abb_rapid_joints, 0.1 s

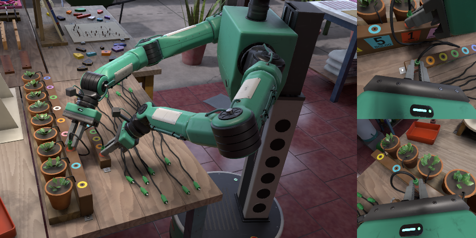R joints 73 -15 -76 51 -113 48 -3, 679 331 98, 30 64 -70, 91 -42 1, 12. L joints 97 67 -122 125 -152 51 82, 575 311 55, 71 -6 -71, -8 -100 0, 12. Torso joints 593. Camera 465 1272 803, -11 -84 -54, -99 8 8
T_ROB_R: MoveAbsJ [73.4,-15.4,-76.1,50.8,-112.7,48.3,-2.7], vmax, fine, tool0;
T_ROB_R: g_MoveTo 12.4;
T_ROB_L: MoveAbsJ [97.0,66.7,-121.6,125.3,-152.0,50.6,82.3], vmax, fine, tool0;
T_ROB_L: g_MoveTo 12.3;
Set_torso [592.8];

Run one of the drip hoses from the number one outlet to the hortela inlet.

T_ROB_R: MoveAbsJ [72.8,-17.0,-76.5,46.9,-111.0,49.7,-5.2], vmax, fine, tool0;
T_ROB_R: g_MoveTo 0.4;
T_ROB_L: MoveAbsJ [96.1,65.5,-122.3,123.5,-150.0,49.4,81.5], vmax, fine, tool0;
T_ROB_L: g_MoveTo 0.0;
Set_torso [590.0];
